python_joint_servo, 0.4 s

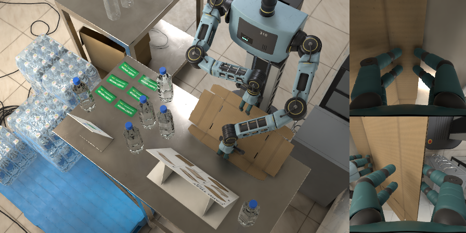R joints 69 -5 -84 97 64 -101 -79, 323 117 172, 9 0 -100, -99 5 -9, 41, tips 19 -29 131, 19 29 131, -19 29 131, -19 -28 131. L joints 68 24 -94 69 -105 71 44, 522 131 18, 0 0 -100, 100 -6 0, 19, tips 19 18 131, 19 -18 131, -19 -17 131, -19 18 131. Torso joints 817. Base. Camera 1236 439 1840, -35 -31 -88, -59 81 -5
right.servo_j([1.199, -0.085, -1.469, 1.692, 1.121, -1.759, -1.382])
right.gripper.move(0.041)
right.move_thumb(0.019, -0.029, 0.131)
right.move_index(0.019, 0.029, 0.131)
right.move_middle(-0.019, 0.029, 0.131)
right.move_ring(-0.019, -0.028, 0.131)
left.servo_j([1.182, 0.422, -1.637, 1.203, -1.832, 1.245, 0.773])
left.gripper.move(0.019)
left.move_thumb(0.019, 0.018, 0.131)
left.move_index(0.019, -0.018, 0.131)
left.move_middle(-0.019, -0.017, 0.131)
left.move_ring(-0.019, 0.018, 0.131)
torso.move(0.817)
base.move(0.000, 0.000, 0.000)

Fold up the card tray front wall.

right.servo_j([1.319, -0.077, -1.409, 1.592, 1.247, -1.758, -1.480])
right.gripper.move(0.038)
right.move_thumb(0.019, -0.029, 0.132)
right.move_index(0.019, 0.026, 0.131)
right.move_middle(-0.019, 0.026, 0.131)
left.servo_j([1.176, 0.417, -1.641, 1.192, -1.835, 1.240, 0.771])
left.gripper.move(0.022)
left.move_thumb(0.019, 0.019, 0.132)
left.move_index(0.019, -0.019, 0.132)
left.move_middle(-0.019, -0.020, 0.132)
left.move_ring(-0.019, 0.021, 0.132)
torso.move(0.816)
